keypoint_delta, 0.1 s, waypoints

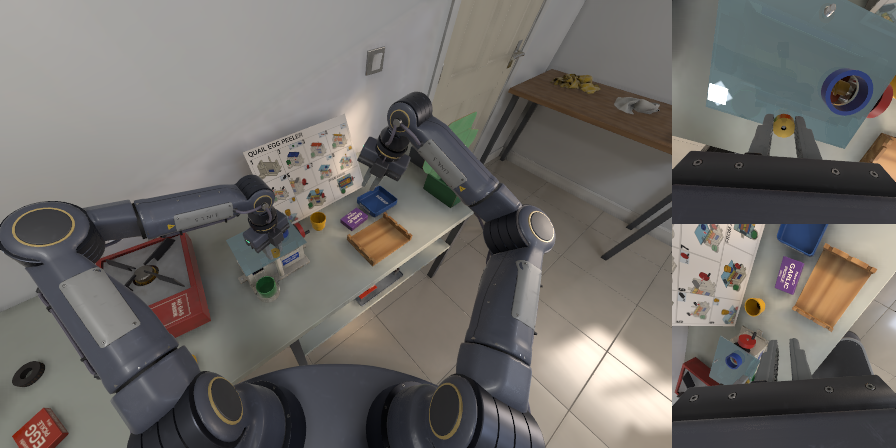R 90 464 530, -24 95 17, 89 29 -35, 13. L -177 618 416, 1 100 0, 63 0 77, 25. Base. Camera 1558, 0 77 64, 100 0 0

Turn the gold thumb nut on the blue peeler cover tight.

R500500500 L500500500490499473511499526 B500500500
